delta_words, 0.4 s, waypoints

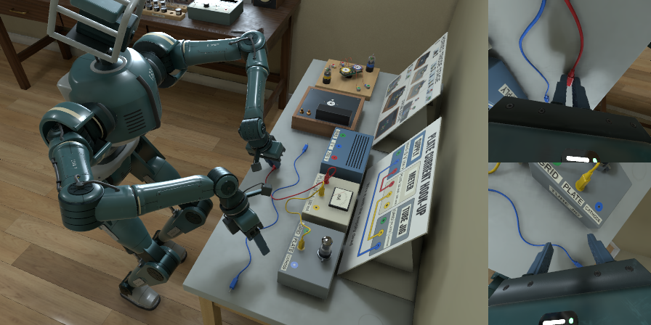R 20 878 621, 39 91 -16, 45 -34 -83, 66. L 86 945 979, 35 90 25, -84 19 50, 12. Base. Camera 964, -1 69 72, 100 2 0

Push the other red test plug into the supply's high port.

R right 0 L up 6 tipnear 1 tipleft 1 close 12 B500500500
